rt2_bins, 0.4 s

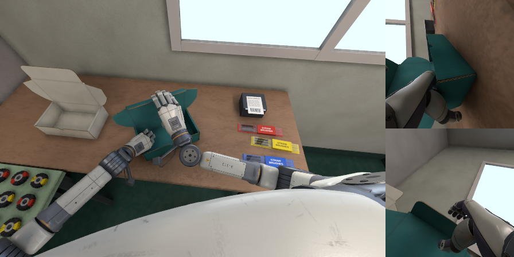R 536 7 250, 91 24 -34, 33 9 94, 68, tips 15 5 124, 21 88 125, 4 89 125, -13 88 122, -28 90 109. L 533 124 40, 73 18 -66, -22 98 3, 63, tips 15 -5 125, 21 -83 126, 4 -83 126, -13 -84 122, -28 -86 109. Base. Head -14 57. Camera 119 -17 719, 52 -13 -84, -24 -97 0

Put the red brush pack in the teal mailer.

0 91 96 134 129 143 120 75 128 128 128 128 128 128 128 128 128 128 128 128 128 128 128 114 128 172 128 128 128 100 128 124 128 128 128 128 128 128 128 128 128 128 128 128 128 128 128 128 128 128
